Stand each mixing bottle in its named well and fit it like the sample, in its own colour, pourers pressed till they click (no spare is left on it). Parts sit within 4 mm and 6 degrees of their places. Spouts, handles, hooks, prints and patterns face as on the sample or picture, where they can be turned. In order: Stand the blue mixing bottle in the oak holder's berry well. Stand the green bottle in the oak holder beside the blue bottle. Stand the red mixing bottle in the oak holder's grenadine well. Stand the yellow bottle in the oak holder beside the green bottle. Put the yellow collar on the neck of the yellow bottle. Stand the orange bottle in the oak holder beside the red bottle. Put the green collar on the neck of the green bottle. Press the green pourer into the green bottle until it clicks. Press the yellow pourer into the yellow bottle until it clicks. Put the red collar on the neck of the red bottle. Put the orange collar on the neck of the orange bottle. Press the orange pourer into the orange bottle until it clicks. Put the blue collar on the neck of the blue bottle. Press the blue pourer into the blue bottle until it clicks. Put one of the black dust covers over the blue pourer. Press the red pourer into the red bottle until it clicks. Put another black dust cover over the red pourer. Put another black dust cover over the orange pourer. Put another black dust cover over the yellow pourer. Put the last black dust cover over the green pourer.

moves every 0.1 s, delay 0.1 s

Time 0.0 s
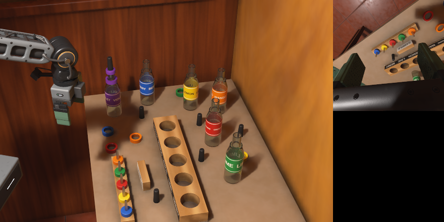C539 R431718524501600501523499597094e360640485

hold
R500497500
R500490500e500491500
R500482500e500482500
R500476500e500477500
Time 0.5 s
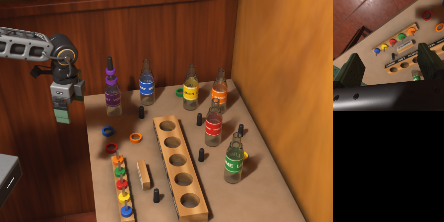C539 R431713524501600501523499597094e360636485

R500476500e499478500
R500478500e499479500
R500483500e501479501
R500492500e502486501
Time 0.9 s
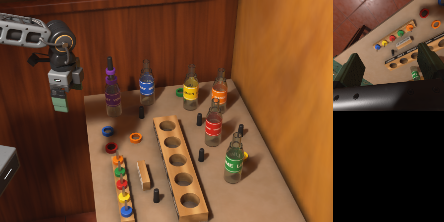C539 R431704524501600501523499597094e360627485

hold
hold
hold
hold
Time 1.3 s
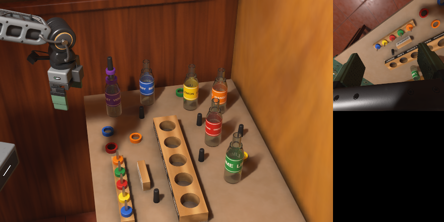C539 R431704524501600501523499597094e360626485

hold
B502500505
B505500514
B509500525
B513500536
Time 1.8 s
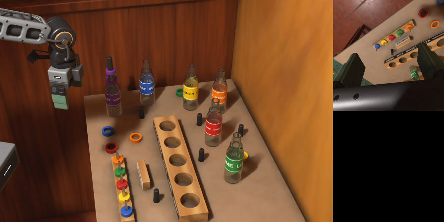C539 R431704526501600501520499598094e362626486

B517501546
R500500501 B521501555
B524501563
B526502568
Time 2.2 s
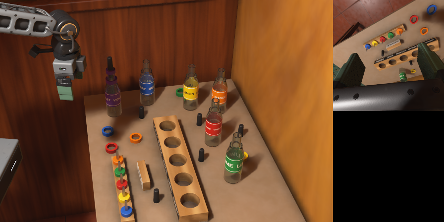C539 R431704538501600501506499600094e369626489

B528502575
B530502578
B531502580
R500500500 B531502582
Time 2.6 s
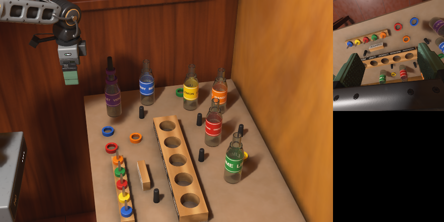C539 R429704557500600501484499599094e379626496

B531503583
B531503581
B530502577
B527502569
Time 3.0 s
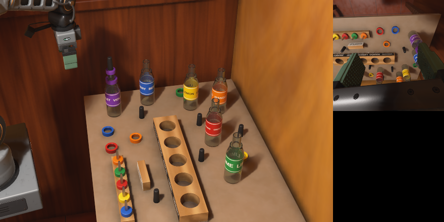C539 R421704575500600501463499593094e385626503

B525502565
B523502560
B520501550
B516501540
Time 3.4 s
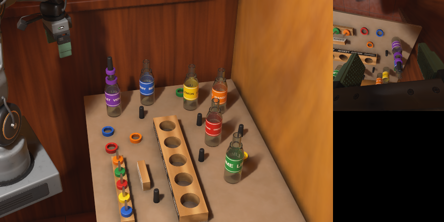C539 R412704589500600501446499584094e391626512

R500499499 B512501531
B508501522
B504501510
R501500499 B506501498
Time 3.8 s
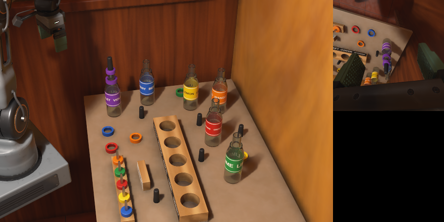C539 R407704596500600501438499578094e393626517

B516500486
B531500471
B544499458
R503500501 B554498448
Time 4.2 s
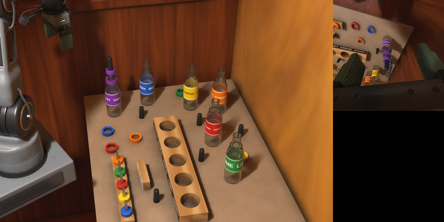C539 R418704600500600501441499581094e404626523

R502500500 B560497443
B561497443
B558497446
B551497453
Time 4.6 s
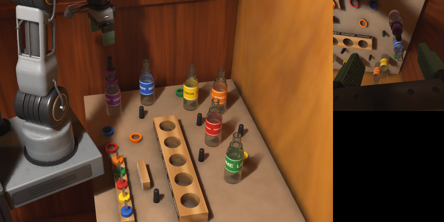C539 R451704606500600501453499588094e423626531

B540498463
B526499477
B511499491
R496499500
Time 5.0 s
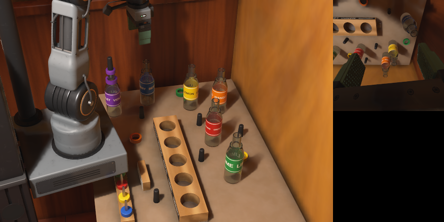C539 R479704608500600501463499593094e442626536

R498499500
hold
hold
hold
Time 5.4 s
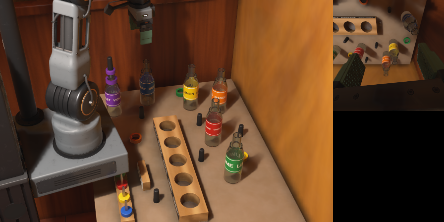C539 R478704608500600501463499593094e441626536

R500494500 B500500500
R500491502
R501500507
R502515512
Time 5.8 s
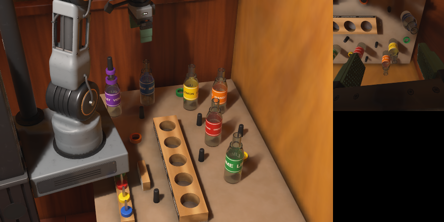C539 R478702608500600501463499593094e441626536

R503530518
R503539521500500500460
R503543524500501500460
R503543526500501500460
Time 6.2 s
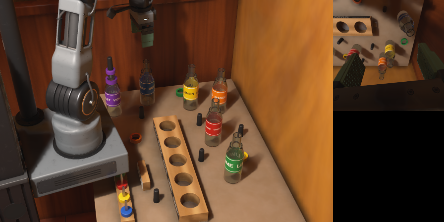C539 R479712615500600501463499593094e445629544

R504541529
R504540530501500500466
R503537526
R502533519
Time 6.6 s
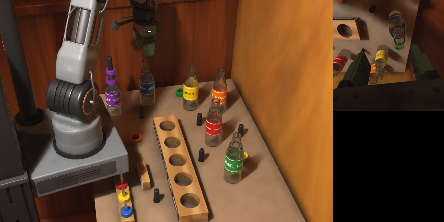C539 R480730627500600500464500593066e451636560

R501525511
R501517504
R501508501
hold
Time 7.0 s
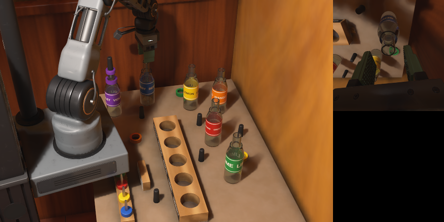C539 R481742632500600501464499593050e454643568

R500500500
hold
R500502499
R500510499
R499519499
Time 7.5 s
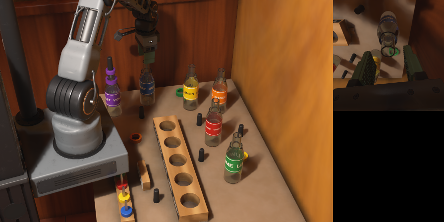C539 R481743632500600501464499593050e454643569

R499523500
R499522500500500499486
R500517500
R500511500
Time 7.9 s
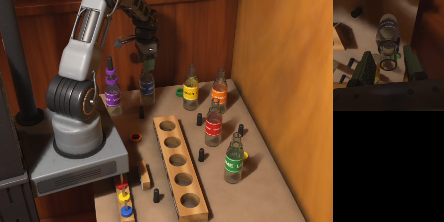C539 R480751632500600501464499593050e455646572

R501505500
hold
hold
R500500499500500500464
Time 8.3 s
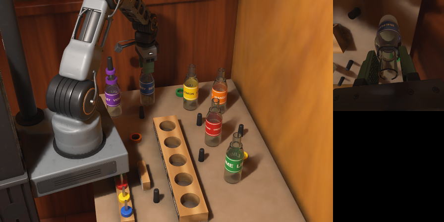C539 R480754632501600501464499593036e456648573

hold
R500500500
hold
hold
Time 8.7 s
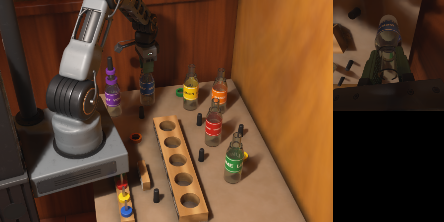C539 R480754632501600501464499593026e456648573

hold
R500493500
R501484498
R504472490
R508465480500501500500
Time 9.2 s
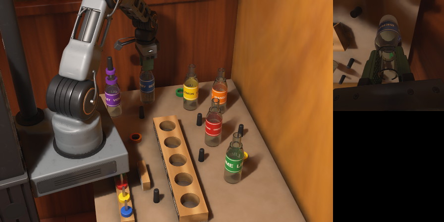C539 R481748630501600501464500593026e455644570

R513466468
R516472459500501500500
R517479453500501500500
R517484451500502500500
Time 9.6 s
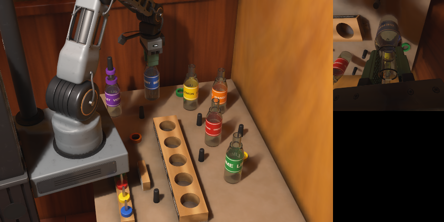C539 R487736615501600501465499594026e454635555

R516488449
R515491448499502500500
R513495447
R512497446500502500500
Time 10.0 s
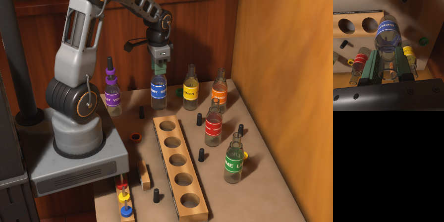C539 R494732593501600501468499595026e451629542

R511499446500502500500
R511500446
R511501447499502500500
R511502446
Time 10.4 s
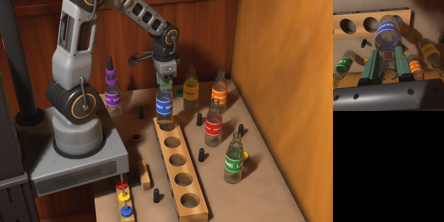C539 R498732573501600501470499595026e448627534

R511502446500502500500
R511501446500502500500
R512501446499502500500
R513501446499502500500
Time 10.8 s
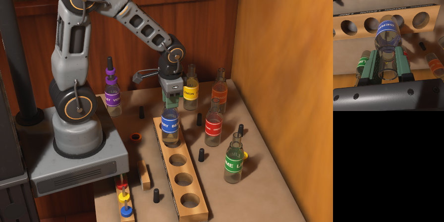C539 R503733550501600501473499596026e446625527

R513500447
R513499446500501500500
R513499446500502500500
R514499446
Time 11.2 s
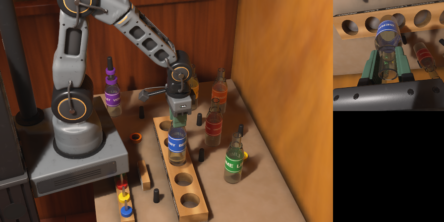C539 R510733525501600501475499597026e447626522

R514499446499501499500
R513501447499501499500
R512506451499501500500
R511511458
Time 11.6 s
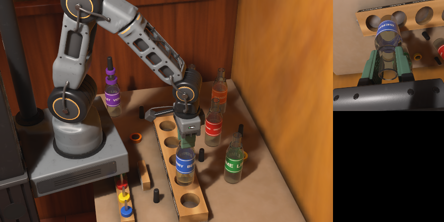C539 R515734503502600501477500597026e454627517

R507514472
R504514486500501500500
R502508495
hold
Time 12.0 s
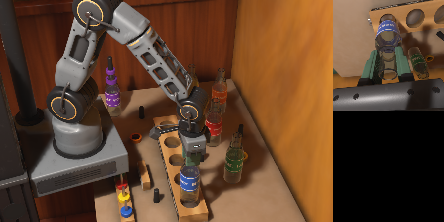C539 R517739495501600500478500598026e459629514

R500500500
hold
hold
R501503501
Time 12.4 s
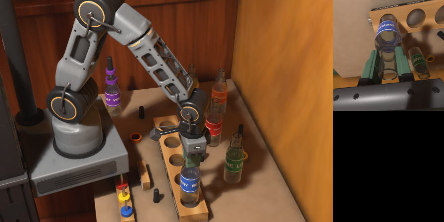C539 R517740495501600500478500598026e460629513

R502508501
R502514500
R501518500
R499520500
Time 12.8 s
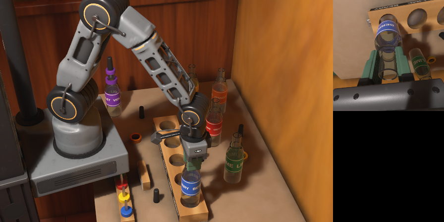C539 R518744495501600500478500598026e463631512

R499520500
R500516500
R500511500500500499524
hold
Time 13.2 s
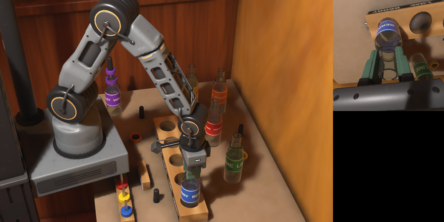C539 R518752495501600500478500598026e469634510

hold
R500501500
hold
hold
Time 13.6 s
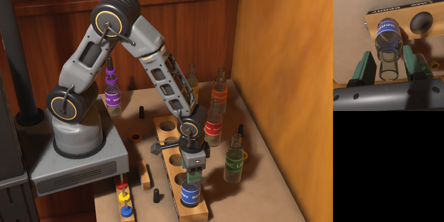C539 R518753495502600500478500598050e470634510

hold
hold
hold
R500492500
R501484500
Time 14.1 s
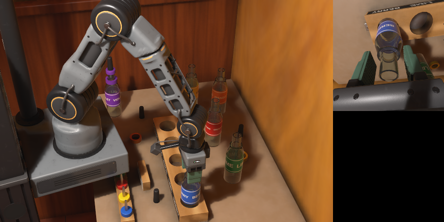C539 R518752495502600500478500598050e469633510

R503471502
R506463505
R514467512
R522477519500500501500
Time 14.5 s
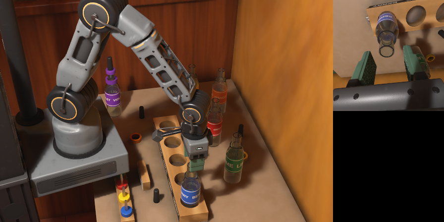C539 R519740497503600500478500598050e462630513

R532487527500501501500
R537494533
R540499537500501500500
R540501538500501500500
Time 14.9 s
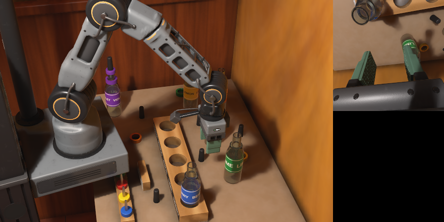C539 R533735509501600500479500598050e465631517

R540501537
R538502535501501500500
R532508529
R523514521500501500500
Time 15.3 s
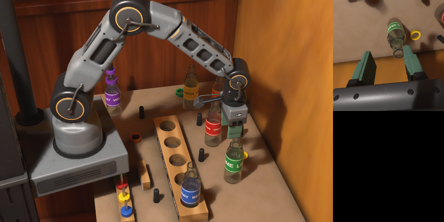C539 R550736526501600500480500598050e480639523

R513516512
R506516505
R501510501
hold
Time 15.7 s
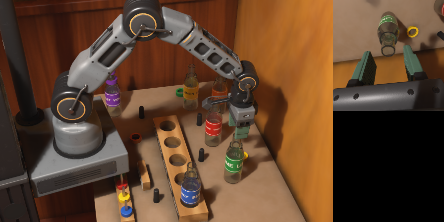C539 R554742529501600500481500598050e484643525

R500500500
hold
R500502500
R500509500
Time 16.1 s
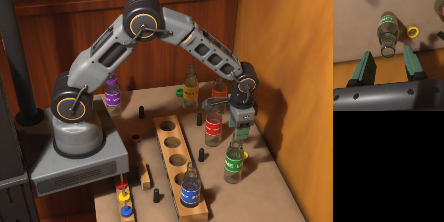C539 R554742529501600500481500598050e485643525

R500518499
R500523499
R500523500500500500486
R500517500
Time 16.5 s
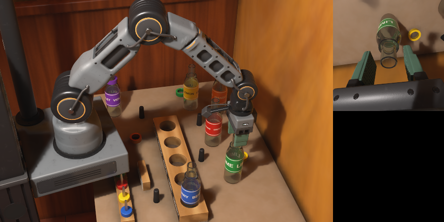C539 R554750529501600500481500598050e487646525

R500511500
R500505500
hold
R500500500
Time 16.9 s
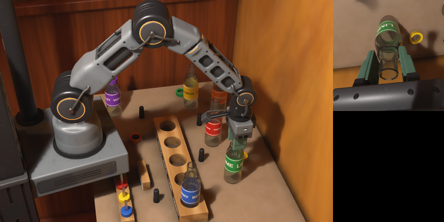C539 R554754529501600500481500598036e490648525

R500500500500500500464
hold
hold
hold
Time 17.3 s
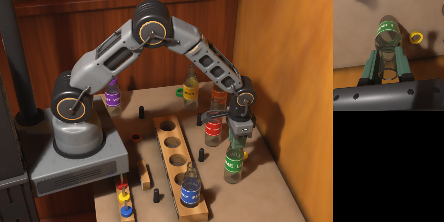C539 R554754529501600500481500598026e490648525

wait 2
R500493500
R498484499
R492472498
R483464495
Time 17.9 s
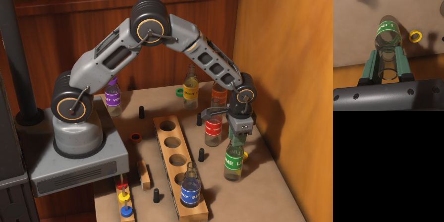C539 R552748529501600500481500598026e486645525

R471464492500501500500
R460470489
R452480486500502500500
R449487485
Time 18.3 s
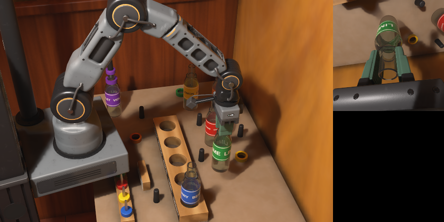C539 R537736524501600500482500598026e470633523

R448492486
R451495487500501501500
R461503489
R472510492500501501500
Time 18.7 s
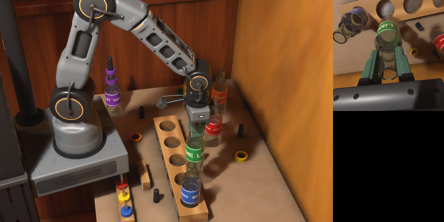C539 R517734518501600500484500599026e454627521

R485514496
R494514498
R498510499500500500500
hold
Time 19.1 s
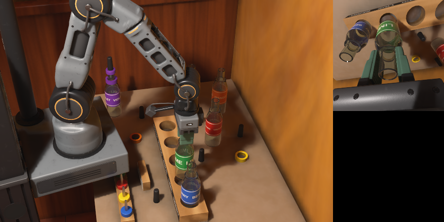C539 R513740517501600500484500599026e456628520

hold
hold
R501503500
R501508500
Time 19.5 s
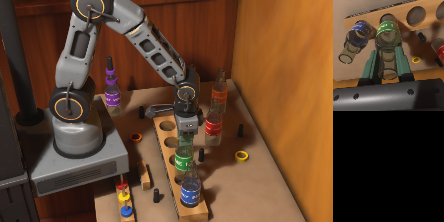C539 R513740517501600500484500599026e456628520

R500513500
R500517500
R500520500
R500519500
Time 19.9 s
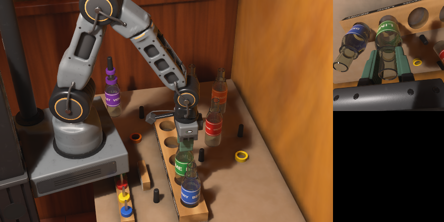C539 R514748517501600500484500599026e463630520

R500515500
R500510500500500500524
R500505500
hold
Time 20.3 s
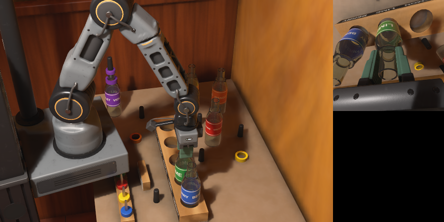C539 R514753517501600500484500599026e467632520

hold
hold
hold
hold
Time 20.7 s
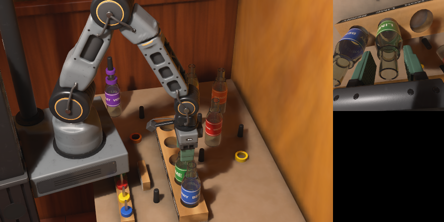C539 R514753517501600500484500599050e467632520

hold
R500493500
R500483501
R501470503
R504461506500501500500
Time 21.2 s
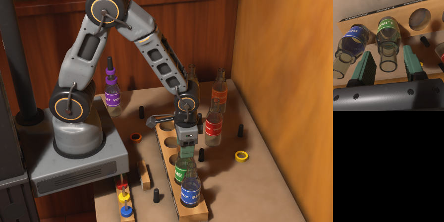C539 R514746518501600500484500599050e461629520

R509465513
R514476521500502500500
R520488533500503500500
R523496543500503500500
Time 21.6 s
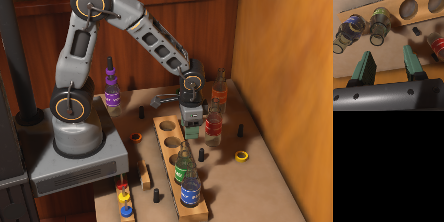C539 R518735524501600500487500599050e455627522

R523501550500503500500
R523501551500504500500
R523501551501504500500
R524502551501504500500
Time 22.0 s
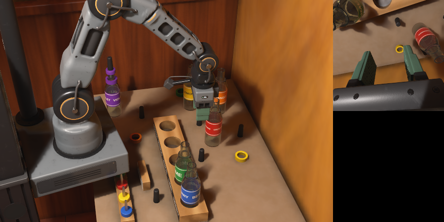C539 R527734545501600500492501600050e462630528

R525502551501504500500
R525503549501503500500
R521508541500502499500
R516514531500502499500
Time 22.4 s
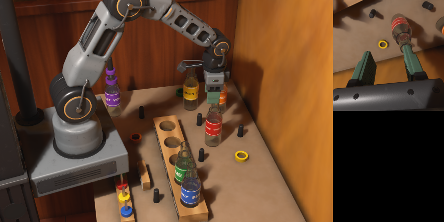C539 R537735566501600500497500600050e472636537

R509517518
R504516508
R501510502
hold
